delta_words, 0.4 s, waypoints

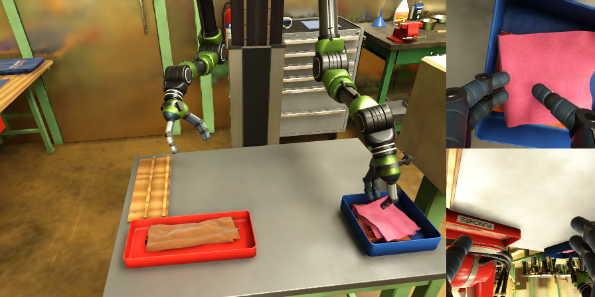R -129 565 923, 40 78 -49, 74 4 67, 112, tips 0 -65 145, 12 64 147, -12 64 146. L 421 649 713, 7 100 0, 24 -2 -97, 25, tips 0 22 146, 12 -20 147, -12 -20 147. Base. Camera 1560, -2 54 84, 100 4 0

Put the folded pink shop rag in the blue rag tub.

R right 1 tipaway 0 open 1t500500500i500500500m500501500 L left 1 up 10 away 8 tipaway 4 ccw 2 tipleft 1 open 6t500503500i500497500m500497500 B499500500
